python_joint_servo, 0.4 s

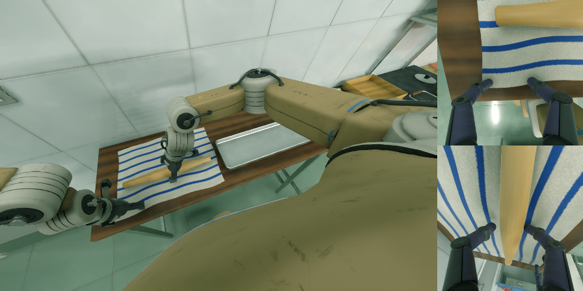R joints 75 7 -93 91 -64 -26 -6, 388 7 23, 22 31 -92, -97 17 -18, 50, tips 0 -34 146, 0 33 147. L joints 98 17 -126 123 -57 -22 -90, 313 177 16, 18 -3 -98, -17 -98 0, 62, tips 0 39 146, 0 -39 147. Torso joints 574. Base. Camera 78 -36 553, 49 -29 -82, -51 -86 0
right.servo_j([1.304, 0.123, -1.622, 1.587, -1.109, -0.446, -0.106])
right.gripper.move(0.050)
right.move_thumb(0.000, -0.034, 0.146)
right.move_index(0.000, 0.033, 0.147)
left.servo_j([1.710, 0.303, -2.202, 2.150, -1.003, -0.381, -1.568])
left.gripper.move(0.062)
left.move_thumb(0.000, 0.039, 0.146)
left.move_index(0.000, -0.039, 0.147)
torso.move(0.574)
base.move(0.000, 0.000, 0.000)

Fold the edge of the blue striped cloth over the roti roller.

right.servo_j([1.416, 0.127, -1.579, 1.721, -1.248, -0.374, -0.009])
right.gripper.move(0.062)
right.move_thumb(0.000, -0.039, 0.146)
right.move_index(0.000, 0.039, 0.147)
left.servo_j([1.701, 0.307, -2.205, 2.145, -0.995, -0.387, -1.577])
left.move_thumb(0.000, 0.041, 0.146)
